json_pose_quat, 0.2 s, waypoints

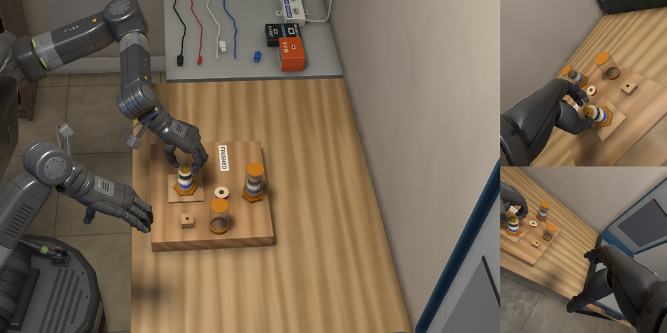R 461 -243 307, 0 0 -100, 99 17 0, 96, tips 15 -12 123, 21 106 124, 4 106 125, -13 107 122, -28 104 102. L 548 53 143, 3 5 -100, -100 8 -3, 31, tips 15 -24 124, 24 -70 125, 6 -69 125, -10 -40 62, -21 -39 56. Camera 747 -1055 1467, -2 65 -76, 99 10 5
{"right": {"position": [0.461, -0.243, 0.307], "rotation": [0.000, -0.643, -0.766, -0.002], "gripper": 0.096, "thumb": [0.015, -0.012, 0.123], "index": [0.021, 0.106, 0.124], "middle": [0.004, 0.106, 0.125], "ring": [-0.013, 0.107, 0.122], "little": [-0.028, 0.104, 0.102]}, "left": {"position": [0.548, 0.053, 0.143], "rotation": [0.029, -0.677, 0.736, 0.008], "gripper": 0.031, "thumb": [0.015, -0.024, 0.124], "index": [0.024, -0.070, 0.125], "middle": [0.006, -0.069, 0.125], "ring": [-0.010, -0.040, 0.062], "little": [-0.021, -0.039, 0.056]}}

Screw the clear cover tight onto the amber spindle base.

{"right": {"position": [0.460, -0.243, 0.307]}, "left": {"position": [0.558, 0.043, 0.165], "rotation": [0.025, -0.677, 0.736, 0.009], "gripper": 0.056, "thumb": [0.015, -0.010, 0.124], "index": [0.024, -0.084, 0.125], "middle": [0.006, -0.083, 0.125], "ring": [-0.010, -0.040, 0.063], "little": [-0.021, -0.039, 0.058]}}
